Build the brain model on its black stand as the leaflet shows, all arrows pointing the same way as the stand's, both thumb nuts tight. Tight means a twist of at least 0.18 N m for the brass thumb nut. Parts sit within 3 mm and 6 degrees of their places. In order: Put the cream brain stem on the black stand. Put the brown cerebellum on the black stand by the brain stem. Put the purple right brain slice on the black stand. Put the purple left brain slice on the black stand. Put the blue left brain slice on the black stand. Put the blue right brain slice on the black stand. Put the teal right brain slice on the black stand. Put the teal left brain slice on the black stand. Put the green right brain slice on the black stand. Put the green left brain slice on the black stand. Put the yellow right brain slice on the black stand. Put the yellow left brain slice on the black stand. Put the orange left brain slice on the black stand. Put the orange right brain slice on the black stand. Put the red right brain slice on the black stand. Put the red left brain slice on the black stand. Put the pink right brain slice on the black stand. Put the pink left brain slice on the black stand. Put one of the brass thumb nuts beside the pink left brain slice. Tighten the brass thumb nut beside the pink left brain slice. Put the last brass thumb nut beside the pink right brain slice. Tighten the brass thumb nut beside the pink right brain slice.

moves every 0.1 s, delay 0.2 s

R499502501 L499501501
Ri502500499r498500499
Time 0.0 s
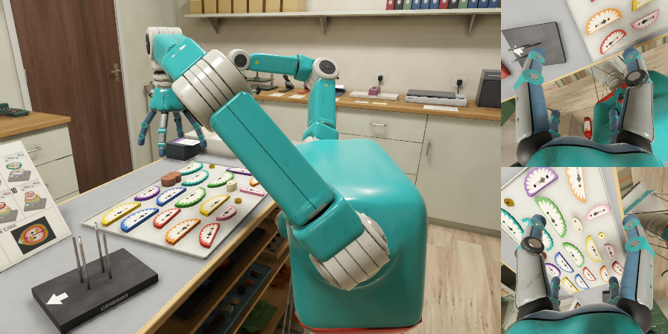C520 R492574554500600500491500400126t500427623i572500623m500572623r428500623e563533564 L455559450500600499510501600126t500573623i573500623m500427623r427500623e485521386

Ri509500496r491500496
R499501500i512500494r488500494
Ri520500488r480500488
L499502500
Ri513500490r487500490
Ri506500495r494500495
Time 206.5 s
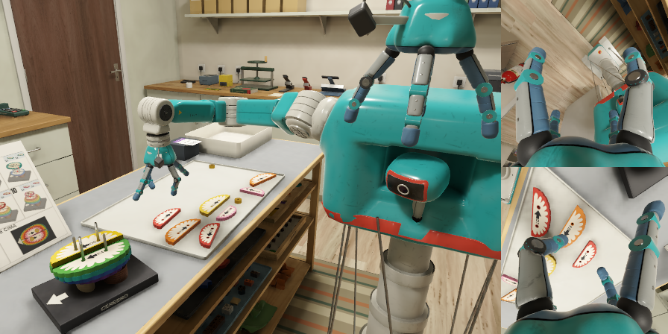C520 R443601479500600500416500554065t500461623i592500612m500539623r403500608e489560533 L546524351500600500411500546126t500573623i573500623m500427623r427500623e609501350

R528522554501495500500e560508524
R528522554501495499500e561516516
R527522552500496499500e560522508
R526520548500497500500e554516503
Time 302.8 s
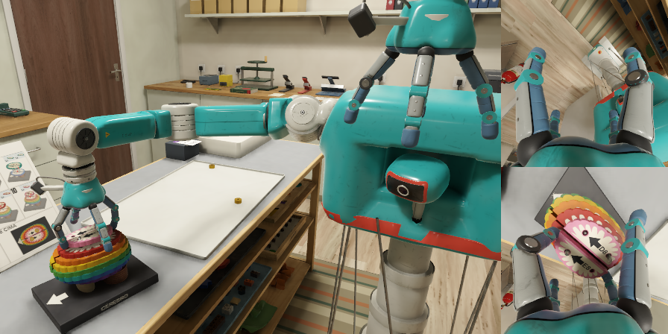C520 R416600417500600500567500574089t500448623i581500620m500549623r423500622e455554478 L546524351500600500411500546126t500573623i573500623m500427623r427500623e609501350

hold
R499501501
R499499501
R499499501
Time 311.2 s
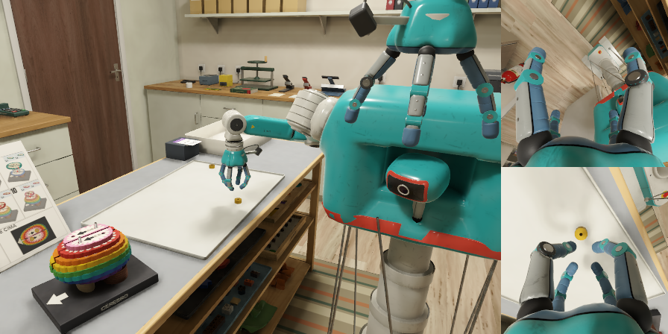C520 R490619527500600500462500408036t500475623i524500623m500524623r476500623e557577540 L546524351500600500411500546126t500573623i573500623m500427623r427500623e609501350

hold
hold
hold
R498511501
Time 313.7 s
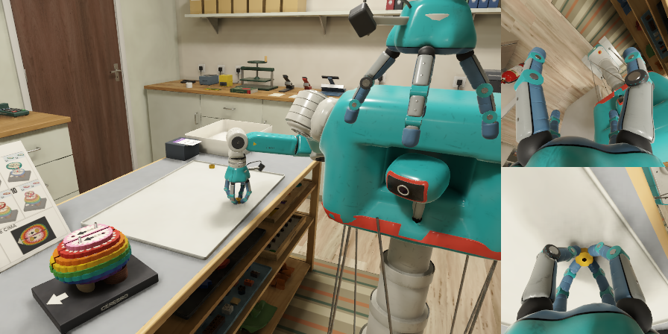C520 R491634530500600500459500409019t500484622i516500622m500515622r484500622e561587534 L546524351500600500411500546126t500573623i573500623m500427623r427500623e609501350

R500499501t500528478i460500463m500460463r540500463
R500490501t500529478i459500462m500460462r540500462
R497479499500499500500m500460461
R486470492500491500500
R473467485500482500500
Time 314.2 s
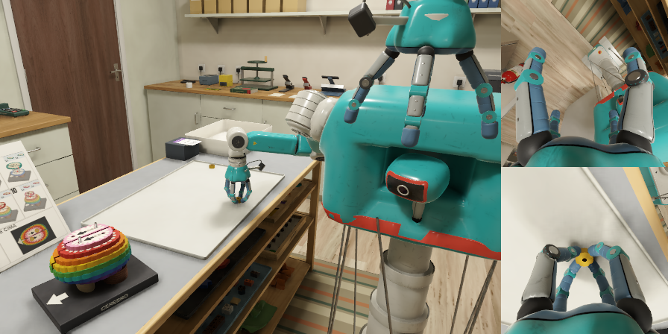C520 R492632530500600500459500409018t500484622i516500622m500515622r484500622e561586534 L546524351500600500411500546126t500573623i573500623m500427623r427500623e609501350

R463474478500472500500
R459484475499465500500
R460490475499462499500
R462492476500461499500
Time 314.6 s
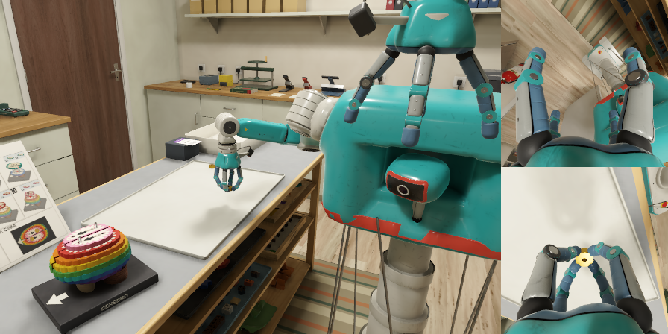C520 R482619524500600500483500401018t500484622i516500622m500515622r485500622e549580541 L546524351500600500411500546126t500573623i573500623m500427623r427500623e609501350

R465493477500461500500
R468493479499462500500
R470493480499462500500
R471493480500461500500
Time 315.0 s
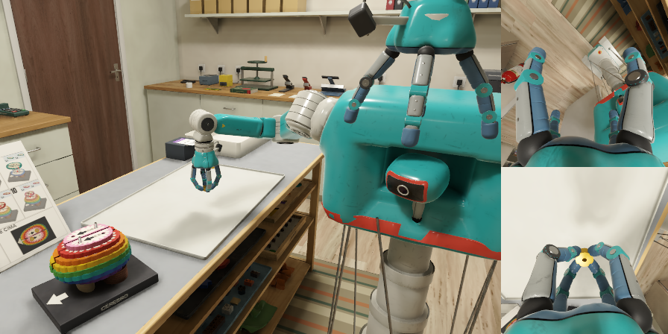C520 R465615514501600501540500408018t500484622i516500622m500515622r485500622e528575544 L546524351500600500411500546126t500573623i573500623m500427623r427500623e609501350

R472493480500461500500
R472493481499461500500
R474493481499461500500
R475493481500461500500i459501461r540501462e474491490
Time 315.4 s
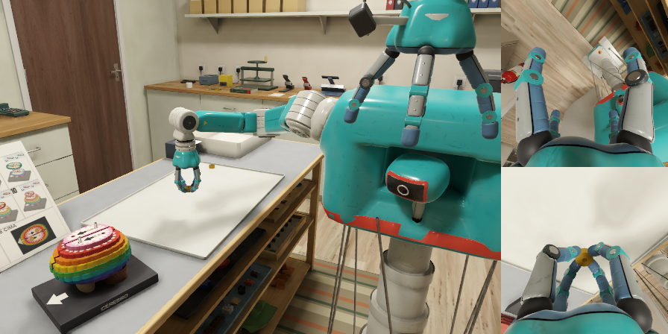C520 R453612506501600501584500445018t500484622i516500622m500515622r485500622e512569543 L546524351500600500411500546126t500573623i573500623m500427623r427500623e609501350

R475493481500461500500
R476493481499461500500
R477493481499461500500
R478493480500461500500
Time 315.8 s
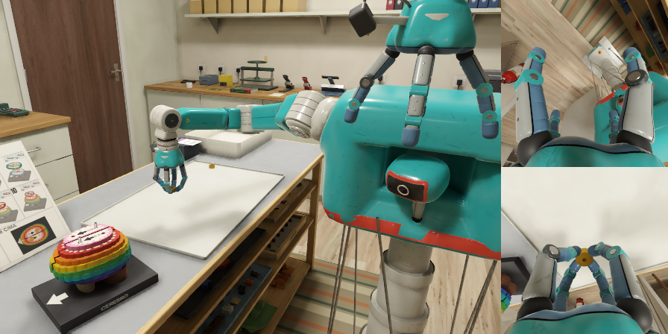C520 R441609498500600500600499501018t500484622i516500622m500515622r485500622e499565538 L546524351500600500411500546126t500573623i573500623m500427623r427500623e609501350

R478493479500461500500
R479493479500461500500
R480493479499461500500
R480493479499461500500
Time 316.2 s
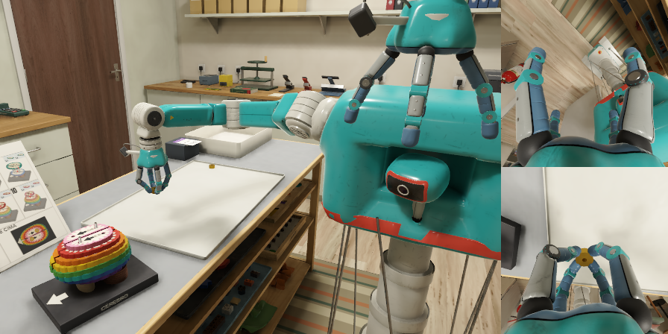C520 R432606489500600500583499556018t500484622i516500622m500515622r485500622e488560532 L546524351500600500411500546126t500573623i573500623m500427623r427500623e609501350

R481492479500461500500
R481492478500461500500i459501461r540501462
R482492477500461500500i459501461r540501462
R483491476500461500500i459501461r540501462
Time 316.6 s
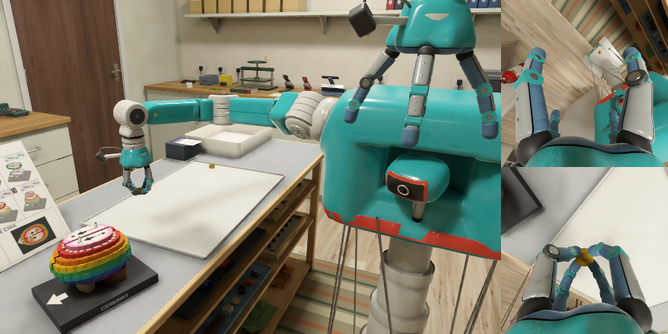C520 R423602480500600500538500593018t500484622i516500622m500515622r485500622e478555525 L546524351500600500411500546126t500573623i573500623m500427623r427500623e609501350

R484491475499461499500i459501461r540501462
R484491474499461499500i459501461r540501462
R486492473500461500500i459502461r540502462
R488493471500461500500i459502461r540502462
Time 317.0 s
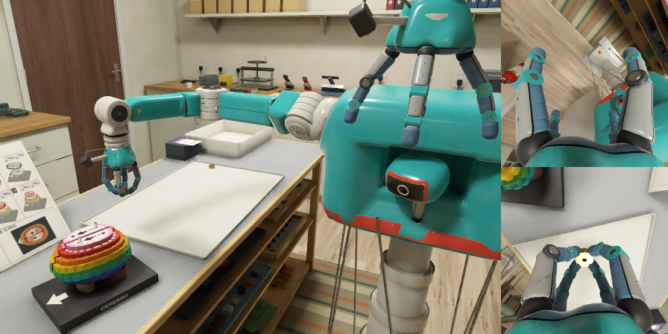C520 R416598470501600500480500598018t500484622i516500622m500515622r485500622e470548515 L546524351500600500411500546126t500573623i573500623m500427623r427500623e609501350

R490494469499461500500t500528479i459502461r540502462e489486476
R492495468499462500500i459502461r540502462e490489476
R494496469500463500500i459502461r540502462e491494477
R495497470500465500500i459502461r540502462e491503478
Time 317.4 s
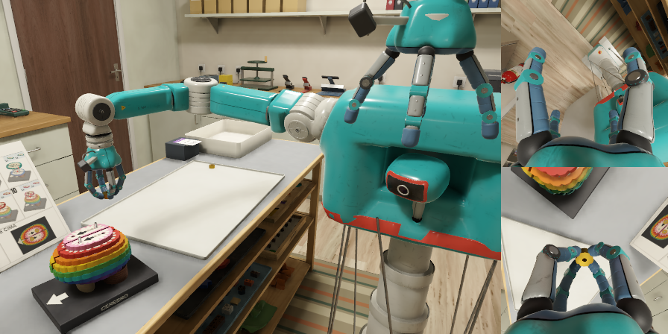C520 R411595457501600500429500571018t500484622i516500622m500515622r485500622e464541504 L546524351500600500411500546126t500573623i573500623m500427623r427500623e609501350

R496498467499465500500i459502461r540502462e490514477
R497498464499463500500i459502461r540502462
R499498460499462500500i459502461r540502462
R500499457500462500500i459502461r540502462
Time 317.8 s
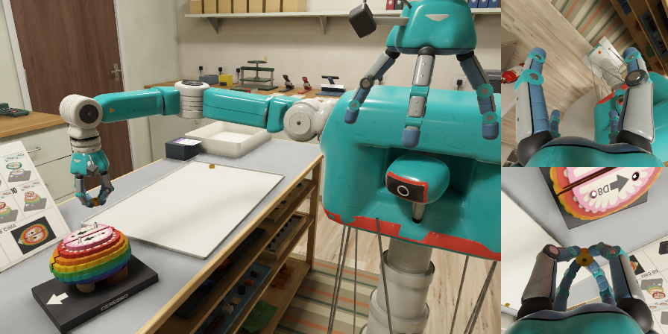C520 R409594443500600500403500524018t500484622i516500622m500515622r485500622e459544494 L546524351500600500411500546126t500573623i573500623m500427623r427500623e609501350

R501500456500463500500i459502461r540502462
R502500456500466500500i459502461r540502462
R502500464500475500500i459502461r540502462
R501500474499483500500i459502461r540502462
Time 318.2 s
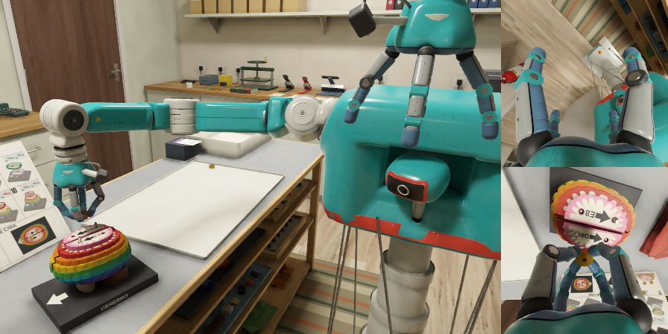C520 R409593424500600500405500468018t500484622i516500622m500515622r485500622e455552479 L546524350500600500411500546126t500573623i573500623m500427623r427500623e609501350

R500500486499491500500i459502461r540502462
Ri459502461r540502462
R499500500i459502461r540502462
Ri459502461r540502462
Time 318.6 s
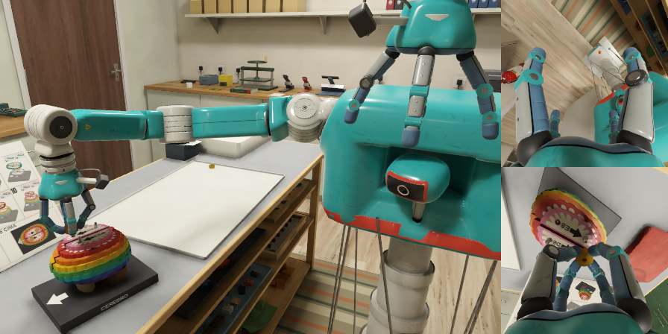C520 R409593412500600500418500443018t500484622i516500622m500515622r485500622e454554468 L546524350500600500411500546126t500573623i573500623m500427623r427500623e609501350

Ri459502460r540502462
Ri459502460r540502462
Ri459502460r540502461
Ri459502461r540502462
R499500501i459502461m499459461r540502462
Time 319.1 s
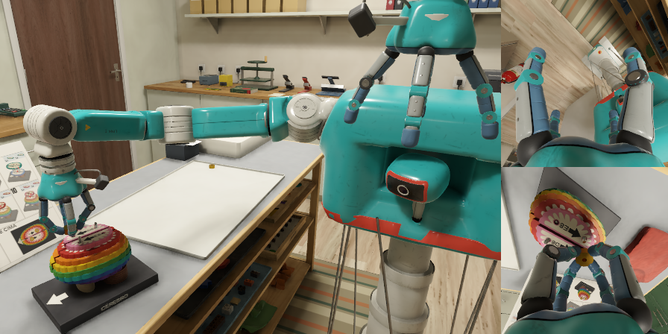C520 R409593411500600500418500443018t500484622i516500622m500515622r485500622e454554467 L546524350500600500411500546126t500573623i573500623m500427623r427500623e609501350

Ri459502461r540502462
Ri459502460r540502461
Ri459502460r540502461
R503501500i459502460r540502461
R510502500i459502460r540502461e499497507
R511504500500500499500i459502460r540502461e499495507
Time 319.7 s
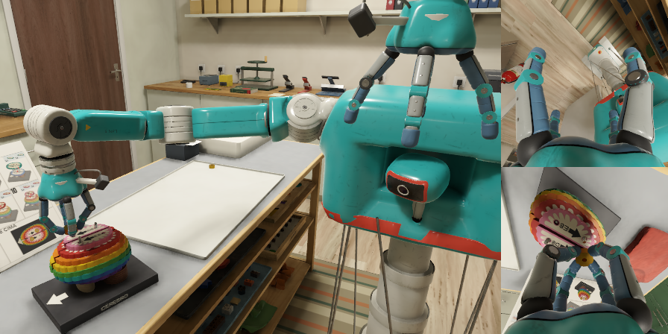C520 R409593411500600500418500443018t500484622i516500622m500515622r485500622e453554467 L546524351500600500411500546126t500573623i573500623m500427623r427500623e609501350

R507506501i459502460m499459460r540502461
R502505501i459502460r540502461
R499503500i459502460r540502461
R498502500i459502460r540502461
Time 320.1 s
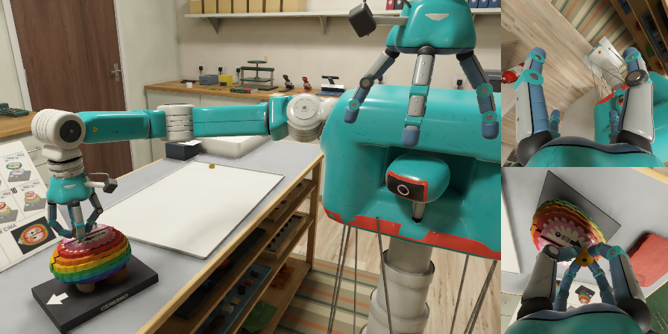C520 R413595411500600500418500443018t500484622i516500622m500515622r485500622e454553470 L546524351500600500411500546126t500573623i573500623m500427623r427500623e609501350

R498502501i459502460r540502461
R498502501i459502460r540502461
R499503501t500528480i459502460r540502462
R499503501i459502460r540502462
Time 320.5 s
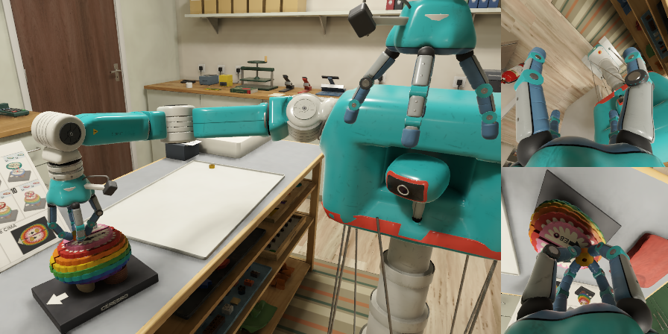C520 R413596411501600500418500443018t500484622i516500622m500515622r485500622e454554470 L546524351500600500411500546126t500573623i573500623m500427623r427500623e609501350

R499503501i459502460r540502462
Ri459502460r540502461
Ri459502460r540503461
Ri459502460r540503461
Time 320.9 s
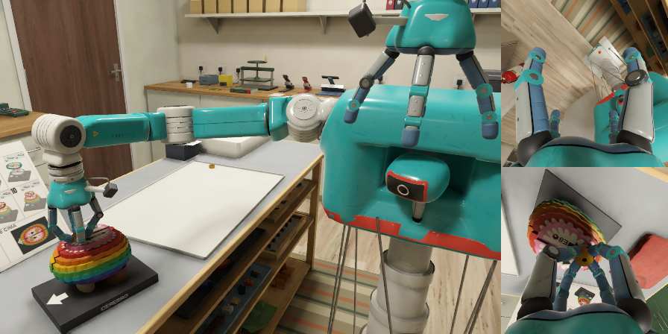C520 R413597411501600500418500443018t500484622i516500622m500515622r485500622e454554470 L546524351500600500411500546126t500573623i573500623m500427623r427500623e609501350

Ri459502460m499459460r540503462
Ri459503460m499459460r540503462
R499501501i459503460m499459460r540503462
R499502501i459503460r540503461
R499503501i459503460r540503461
R499503501t500527480i459503460r540503461
R499502501500517501500i459503460m499459460r540503462
R499502501500541500500i459503460r540503461
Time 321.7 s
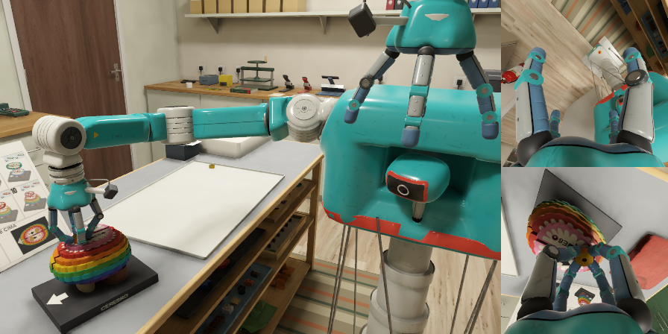C520 R413598411501600500418500442018t500484622i516500622m500515622r485500622e454554470 L546524350500600500411500546126t500573623i573500623m500427623r427500623e609501350

R498502501500555500500i459503460r540503461
R498502501500559500500i459503460r540503461
R499502501500560500500i459503461m499459460r540503462
R499502501500559500500i459503461m499459460r540503462
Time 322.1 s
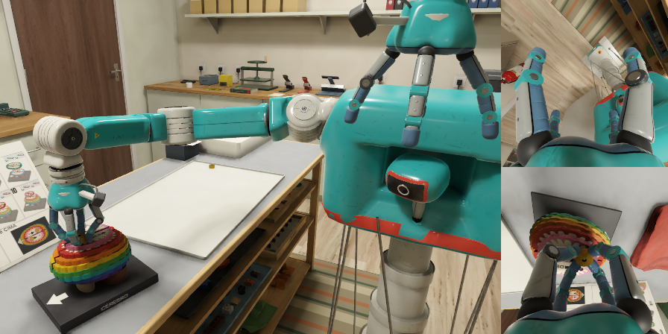C520 R413598411500600500401500488018t500484622i516500622m500515622r485500622e454555470 L546524351500600500411500546126t500573623i573500623m500427623r427500623e609501350

R499502501501559500500i459503460m499459460r540503461e500505497
R498502501501559500500i459503460r540503461
R498502501500559500500i459503460r540503461
R498502501500559500500i460503461m499459460r541503461
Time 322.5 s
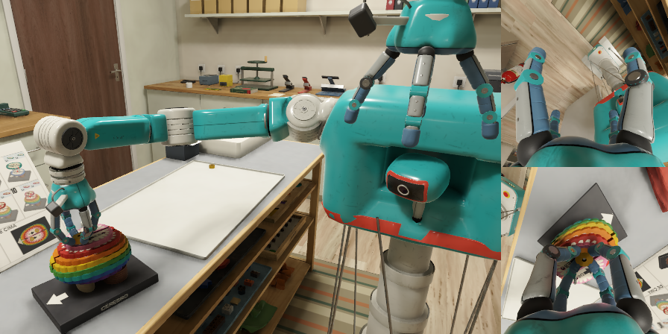C520 R413598411500600500427500569018t500484622i516500622m500515622r485500622e454556470 L546524351500600500411500546126t500573623i573500623m500427623r427500623e609501350

R498502501500560500500i459503461m499459460r541503461
R498502501500559501500i460503461m499459460r541503461e500504499
R498502501500559501500i460503461m499459459r541503461
R498502501500559500500i460503461m499459459r541503461
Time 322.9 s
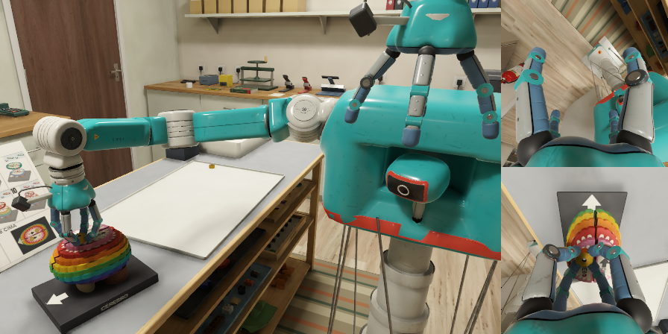C520 R413598411501600500507500600018t500484622i516500622m500515622r484500622e454557470 L546524351500600500411500546126t500573623i573500623m500427623r427500623e609501350

R498502501500559500500i460503461m499459459r541503461
R498502501501559500500i459503461m499459459r541503461e500498500
R498502501501559500500i459503461m499459459r541503461
R498502501500559500500i459503461m499459459r541503461
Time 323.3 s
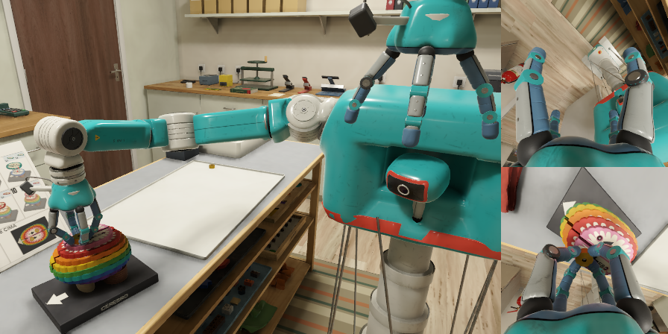C520 R413598411500600500581500559018t500484622i516500622m500515622r484500622e454559470 L546524351500600500411500546126t500573623i573500623m500427623r427500623e609501350

R498502502500559500500i459503461m499459459r540503461
R498502502500559500500i459503461r540503461e500498502
R498502502501559500500i460503461m499459459r541503461
R498502502501559500500t500525483i462502466m499461465r538502466
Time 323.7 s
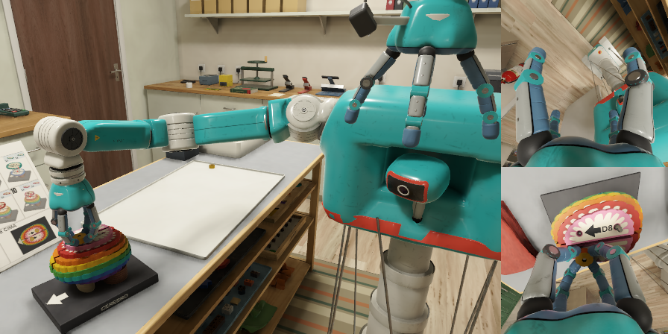C520 R413598411500600500597500475018t500484622i516500622m500515622r484500622e454559469 L546524350500600500411500546126t500573623i573500623m500427623r427500623e609501350

R498502502500559500500t500512494i479502488m499479488r521502488
R498503502500559500500t500499500i499500500m500500501r500500501
R498503502501559500500t500498500i501500500m500501500r499500500
R498503502501558500500t500497500i502500500m500502500r498500500
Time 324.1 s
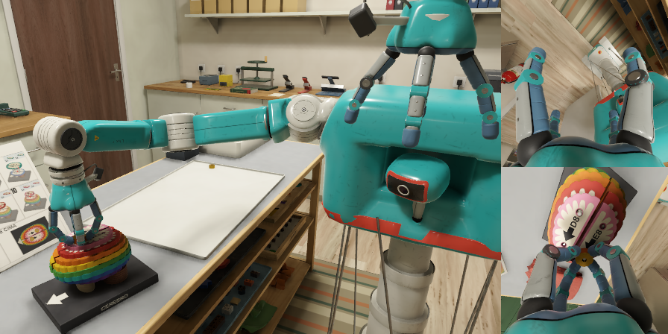C520 R413598410500600500543499410019t500483622i516500622m500515622r484500622e454559469 L546524350500600500411500546126t500573623i573500623m500427623r427500623e609501350

R499503502500542500500t500497500i503500499m500503499r497500499
R499502501500518500500t500497500r497500499
R499501501500504500500t500499500i503500500m500503500r497500500
Ri502500500m500502500r498500500
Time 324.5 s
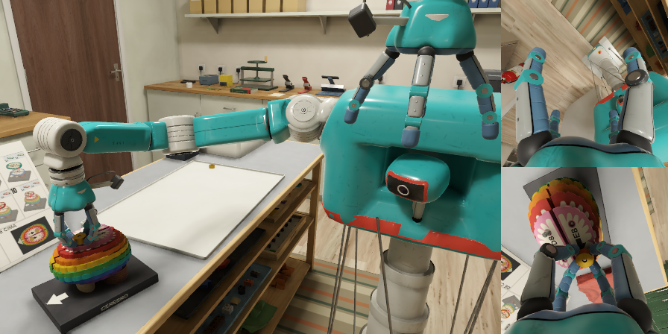C520 R413599411500600500467500406025t500480622i519500623m500519623r481500623e454561469 L546524350500600500411500546126t500573623i573500623m500427623r427500623e609501350

R498500501500499500500i501500500m500502500
R498500501500483500500m500502500
R499500501500461500500
R499499501500448499500m500500501
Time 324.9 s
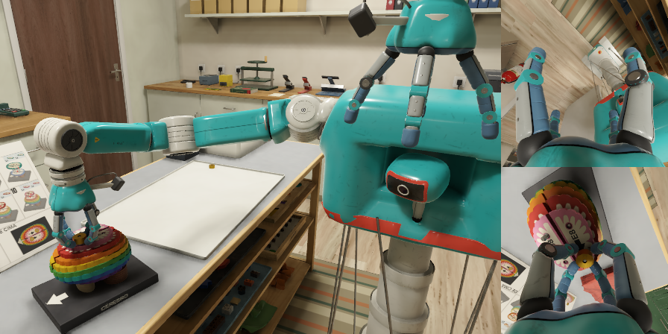C520 R413599411500600500464500407028t500479622i521500622m500520622r479500622e454561469 L546524351500600500411500546126t500573623i573500623m500427623r427500623e609501350

R499499500500444499500t500499501i502500501m500502501r498500501
R499499501499444500500t500498501m500502501
R499499501499444500500t500497501i503500501m500502500r497500501e500498503
R499499501500444500500m500502500
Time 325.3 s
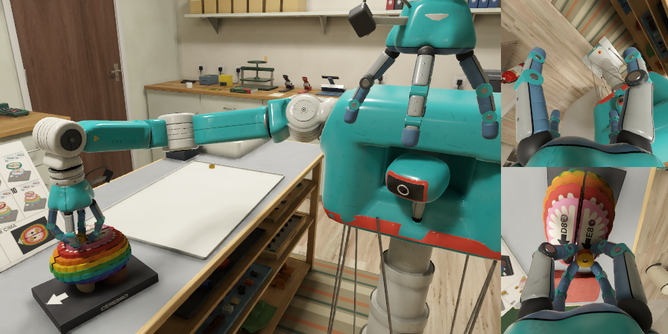C520 R413598411500600500531500405030t500479622i522500622m500522623r479500622e454559469 L546524351500600500411500546126t500573623i573500623m500427623r427500623e609501350

R499500500500444499500
R499500500500443499500t500499500
R499500501500443500500
R499499502500444500500
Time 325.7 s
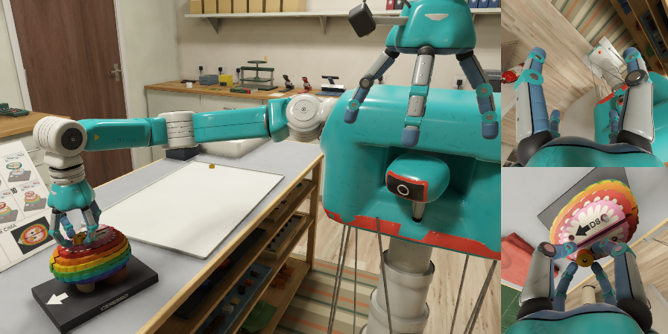C520 R413598411500600500591500460035t500476623i524500623m500524623r476500623e454557470 L546524351500600500411500546126t500573623i573500623m500427623r427500623e609501350

R499499501499444500500
R499500501499444499500
R499500501500444499500
R498500501500444500500
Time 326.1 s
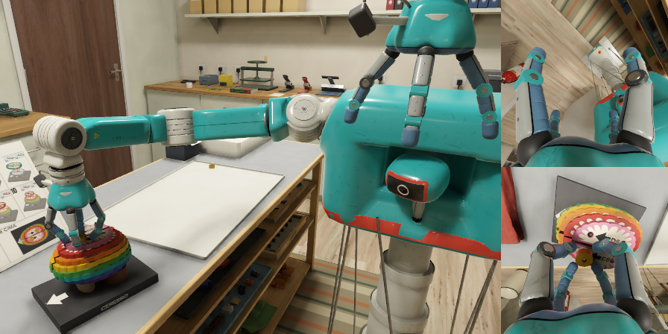C520 R413598411500600500591500541035t500476623i524500623m500524623r476500623e454555470 L546524351500600500411500546126t500573623i573500623m500427623r427500623e609501350

R498500501500444500500
R499499501499444500500e500499502
R499499501499444499500
R499500501500443499500
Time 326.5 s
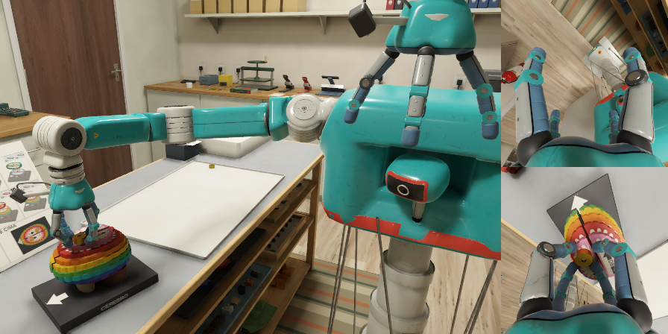C520 R413598411500600500530500595035t500476623i524500623m500524623r476500623e454554470 L546524350500600500411500546126t500573623i573500623m500427623r427500623e609501350

R499500501500443500500
R499500501500444500500
R499500501500444500500
R499500501500444499500
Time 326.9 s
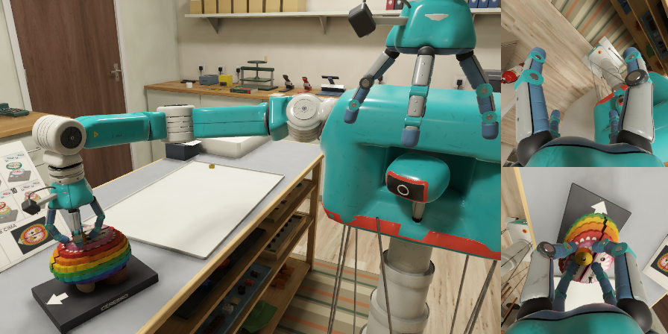C520 R413598411500600500449500586035t500476623i524500623m500524623r476500623e454553471 L546524350500600500411500546126t500573623i573500623m500427623r427500623e609501350

R499500501500444499500t500501500i499500500m500499500r501500500
R498499501499444499500t500505500i495500500m500496500r505500500
R499499501499444500500
R499500501500444500500t500505500m500496500r505500500
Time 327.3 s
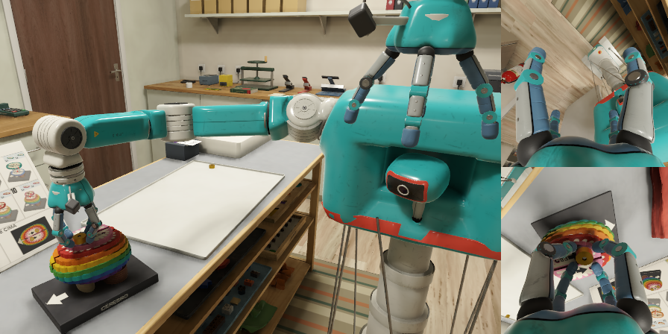C520 R413598411500600500402500520035t500476623i524500623m500524623r476500623e454552471 L546524350500600500411500546126t500573623i573500623m500427623r427500623e609501350

R499502501500445500500t500504500i496500500m500496500r504500500
R499502500500478499500t500502499i496500499m500496499r504500499
R499501501500524500500t500515491i477500487m500478488r522500487e500504499
R499501501500552500500t500523485i467500477m500469478r532500477
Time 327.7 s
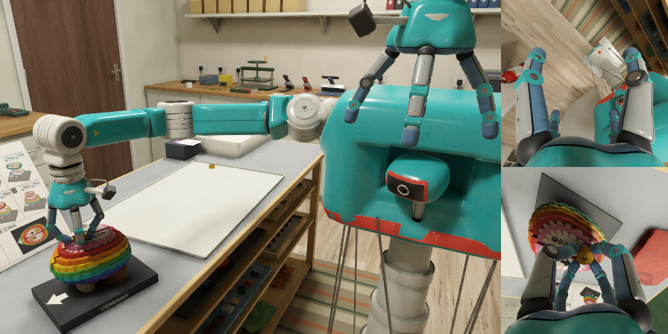C520 R413598411500600500419500441026t500481623i520500623m500520623r481500623e454551471 L546524350500600500411500546126t500573623i573500623m500427623r427500623e609501350

R498500501500559500500t500518490i474500483m500476485r525500484
R498499501500560500500t500518490i474500483m500476485r525500484
R498499501500560501500t500521487i470500479m500473482r528500480
R498499501500560501500t500524485i467500475m500470478r532500476
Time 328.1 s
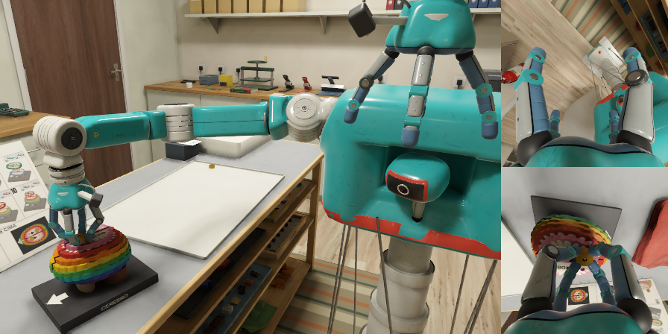C520 R413598411501600500400501494019t500483622i517500622m500516621r484500621e454553471 L546524351500600500411500546126t500573623i573500623m500427623r427500623e609501350

R498499501500560501500t500526482i464500471m500467474r535500472
R498499501500561500500i464500470m500466473r535500471
R498499501500561500500i465500471r535500472
R498499501500560501500i465500472m500467474r534500472
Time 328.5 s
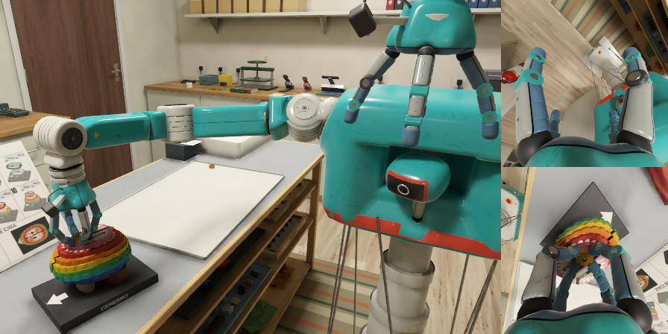C520 R413598411500600500433500574019t500484622i517500622m500516621r484500621e454553471 L546524350500600500411500546126t500573623i573500623m500427623r427500623e609501350

R498499501500560501500e500503500
R498499501500560501500
R498499501500560500500
R498499502500560500500
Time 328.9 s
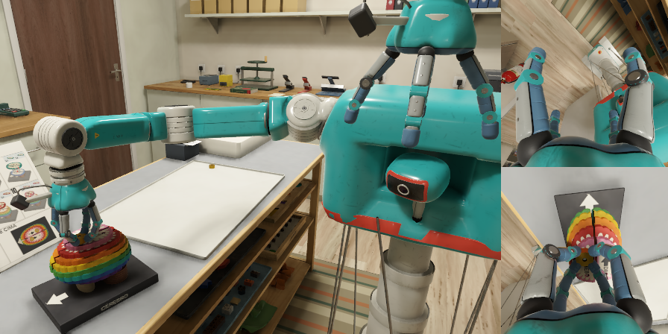C520 R414598411500600500516500599019t500484621i516500621m500516621r484500621e454554471 L546524350500600500411500546126t500573623i573500623m500427623r427500623e609501350

R498499502500560500500
R498499502501560500500
R498499502501560500500e500503497
R498499502501560501500
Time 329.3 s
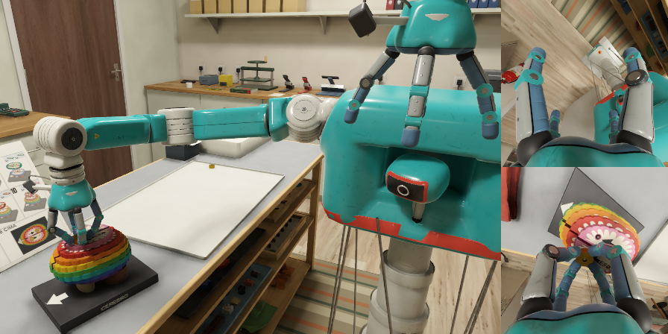C520 R413598410500600500587500549019t500484621i516500621m500516621r484500621e454555471 L546524350500600500411500546126t500573623i573500623m500427623r427500623e609501350

R498499502500560501500i464500471r535500472
R498499502500560500500
R498499502500560500500
R499499502500560500500e500505498
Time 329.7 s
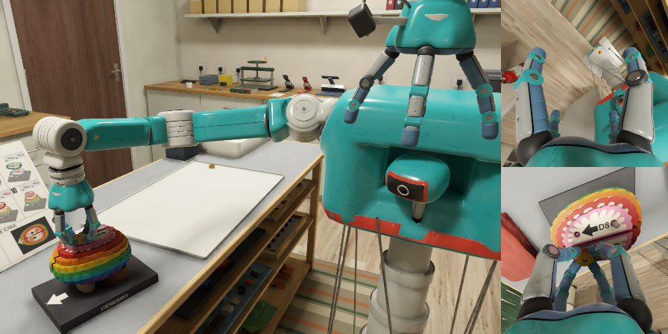C520 R413598410500600500593500463019t500484621i517500622m500516621r485500621e454557470 L546524350500600500411500546126t500573623i573500623m500427623r427500623e609501350

R499500502500560500500t500523484i467500474m500469476r532500475
R499500502500560500500t500511494i483500491m500484492r517500491
R499500501501560500500t500499500i500500501m500500501r500500501
R499500501501543500500t500498500i501500500m500501500r499500500
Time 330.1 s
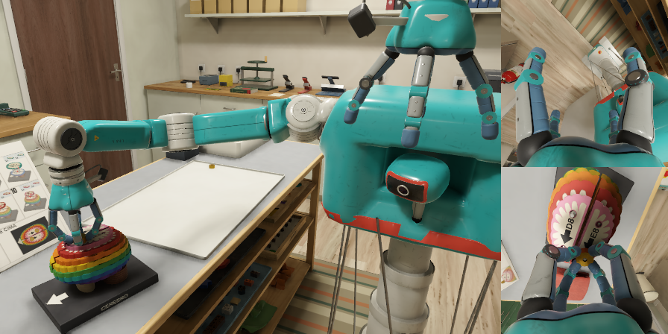C520 R413598411500600500529499404019t500484621i517500622m500516621r485500621e454559469 L546524350500600500411500546126t500573623i573500623m500427623r427500623e609501350

R499500501500518500500t500497500i502500500m500502500r497500500
Rt500498500i502500499m500503499r497500499
hold
hold
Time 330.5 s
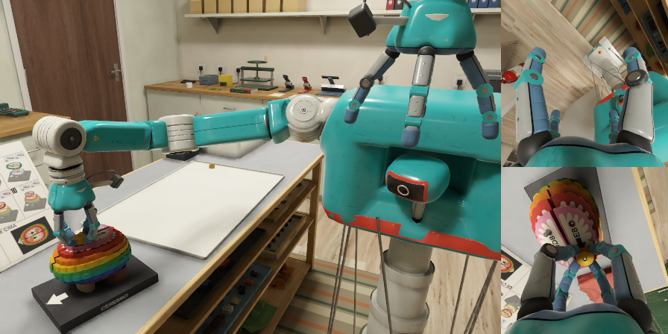C520 R413598411500600500470500405024t500481622i519500623m500518622r482500622e454560469 L546524350500600500411500546126t500573623i573500623m500427623r427500623e609501350

R499500501500484500500t500499500i502500500m500501500r498500500
R499500501500461500500t500497501i503500501m500502501r497500501
R499499501499447499500t500497501i503500501m500503501r496500501
R499499501499444499500t500497501i503500501
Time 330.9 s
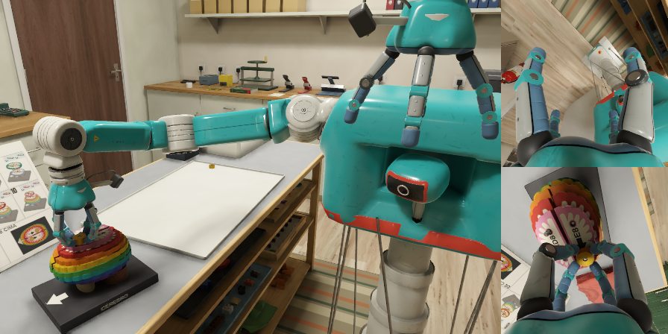C520 R413598411500600500478500402027t500480622i521500622m500520621r480500621e454560469 L546524350500600500411500546126t500573623i573500623m500427623r427500623e609501350

R499499501500444500500t500498501m500503501r497500501
R499499500500444500500m500502501e500498500
R499500500500444500500t500499500
R499500501500444500500
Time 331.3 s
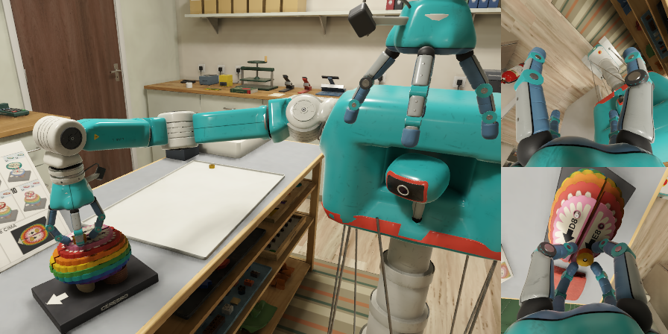C520 R413598411500600500556500417033t500477623i524500623m500523622r477500622e454557470 L546524351500600500411500546126t500573623i573500623m500427623r427500623e609501350

R499500501499444499500
R499500501499444499500
R498500501500444500500
R499500501500443500500
